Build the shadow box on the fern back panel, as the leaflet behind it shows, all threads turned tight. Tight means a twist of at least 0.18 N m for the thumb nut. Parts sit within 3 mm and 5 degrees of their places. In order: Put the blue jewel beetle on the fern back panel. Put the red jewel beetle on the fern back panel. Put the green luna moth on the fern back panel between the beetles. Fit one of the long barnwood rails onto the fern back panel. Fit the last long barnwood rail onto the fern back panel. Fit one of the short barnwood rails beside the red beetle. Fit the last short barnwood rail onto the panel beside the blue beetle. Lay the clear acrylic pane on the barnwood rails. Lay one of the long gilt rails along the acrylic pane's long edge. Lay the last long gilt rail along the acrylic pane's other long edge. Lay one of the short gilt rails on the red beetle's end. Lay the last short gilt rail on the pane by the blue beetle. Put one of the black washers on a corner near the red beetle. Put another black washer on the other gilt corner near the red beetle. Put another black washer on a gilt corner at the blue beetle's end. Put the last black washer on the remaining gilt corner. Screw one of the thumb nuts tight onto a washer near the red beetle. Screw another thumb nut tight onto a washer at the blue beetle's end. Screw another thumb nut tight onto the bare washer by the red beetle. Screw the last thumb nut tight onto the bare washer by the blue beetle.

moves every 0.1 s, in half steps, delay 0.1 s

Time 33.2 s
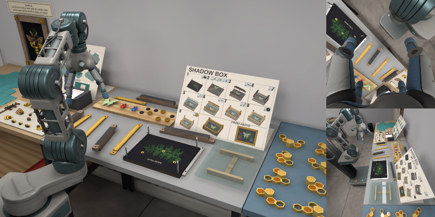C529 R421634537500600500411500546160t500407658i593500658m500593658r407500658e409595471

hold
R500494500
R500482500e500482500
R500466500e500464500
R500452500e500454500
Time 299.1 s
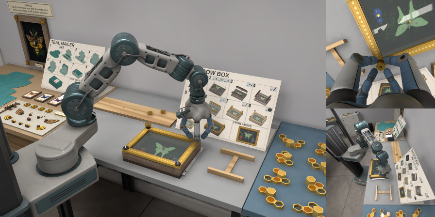C529 R527690538500600500499500600031t500475657i526500657m500525658r475500658e463592531

R501500498500380500500e503500499
R500500500500380500500
R500500500500378500500
R500500500500386500500
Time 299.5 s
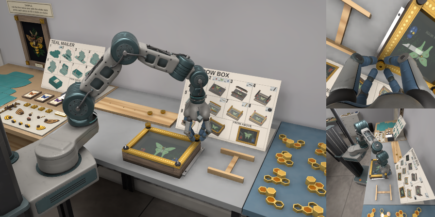C529 R527690539500600500422500562031t500475657i526500657m500525658r475500658e463592531

R501500498500428500500
hold
hold
hold
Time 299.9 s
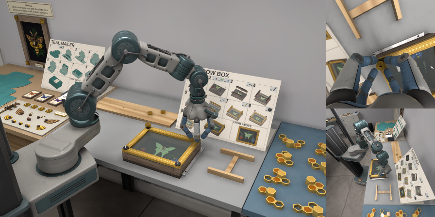C529 R527690539500600500401500512031t500475657i526500657m500525658r475500658e464591531

Rt500504501i496500501m500494500r506500500
R500500500500502500500
R500502500500510500500t500505500i496500500
R500500500500524500500t500506500i494500500m500494500r506500500
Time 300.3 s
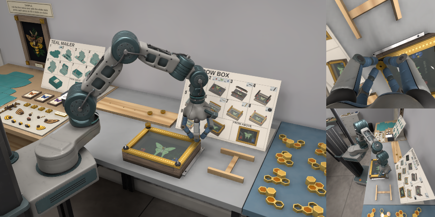C529 R527690539500600500401500514024t500478658i523500658m500521658r479500658e464591531

R500500500500560500500t500502500i494500500m500499500r501500500
R500500500500596500500r500500499
R498500499500616500500t500507496i492500496m500490495r510500495
R500500500500620500500t500512493i485500491m500481490r519500490e491510505
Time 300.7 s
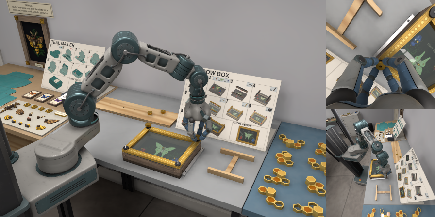C529 R527690538500600500421500561022t500480658i519500659m500521658r479500658e464591531

R499500502500620500500t500516491i479500487m500475486r526500486
R500500500500620500500t500515492
R500498500500622500500
R500498500500622500500
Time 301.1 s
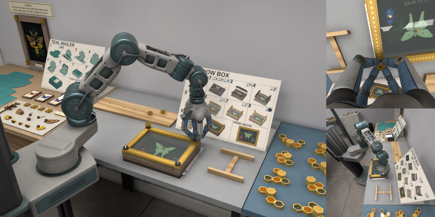C529 R527690539500600500496500600018t500482657i518500657m500519658r481500657e463593532

R500498500500622500500
R500498500502622501500
R500498500502620501500e497510501
R500498500500620500500
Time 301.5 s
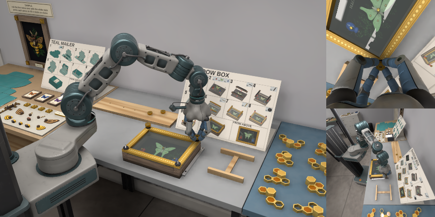C529 R527690539500600500575500566018t500482657i518500657m500519657r481500657e463593532

R500498500500622500500
R500500500500622500500
R500500500500620500500
R500498500500620500500
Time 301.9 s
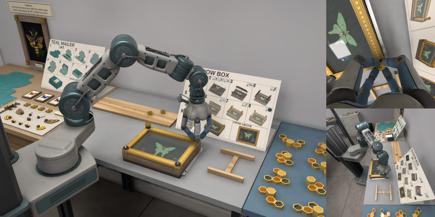C529 R527690539500600500599500484018t500482657i518500657m500519657r481500657e462595532

R500498500502622501500
R498500499502622501500e496508498
R498500499500622500500
R498498499500622500500
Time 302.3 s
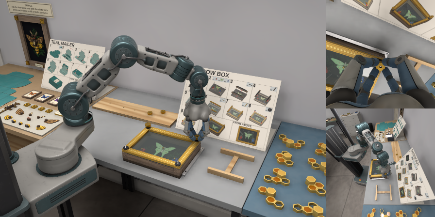C529 R527690539500600500540500408018t500482657i519500657m500519658r481500657e462596533

R498498499500620500500
R498498499500620500500t500514493i479500488m499476487
R498498499500622500500m499476487
R498498499500622500500m499476487e495510502
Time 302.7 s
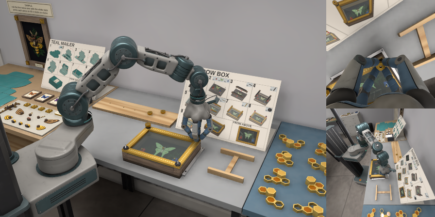C529 R527690539500600500465500406018t500482657i519500657m500519657r481500657e462596533

R498498499500622500500m499476487
R498498499498614499500m498476487
R500498500500572500500m498477487
Rm498477487
